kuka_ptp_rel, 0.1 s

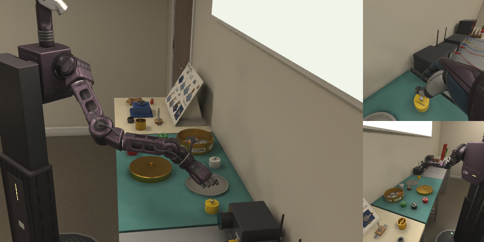R joints -31 51 57 60 41 -35 70, 200 -782 136, 64 -20 -74, -30 -95 0, 12, tips 13 22 104, 13 56 105, 5 36 62, -8 34 55, -18 33 50. Torso joints 820. Base. Camera -813 -1425 883, 72 57 -40, 64 -77 5

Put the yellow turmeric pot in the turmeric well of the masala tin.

PTP_REL {A1 1.24, A2 -1.13, A3 0.01, A4 0.63, A5 -3.32, A6 -0.13, A7 2.59}
GRIP(12.0)
